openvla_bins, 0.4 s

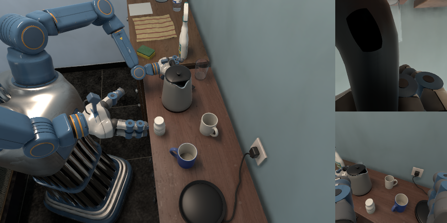R -106 -2 593, 84 -28 47, 51 71 -48, 115, tips 0 -72 116, 15 70 117, -15 70 117. L 66 -241 1101, 95 -24 18, -30 -80 53, 0, tips 0 20 119, 16 11 59, -16 9 58. Camera 899, 0 -57 -82

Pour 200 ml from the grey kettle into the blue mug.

128 128 128 128 128 128 255 128 128 128 128 128 128 128 128 128 132 125 97 141 128 131 28 128 128 128 129 128 128 127 128 129
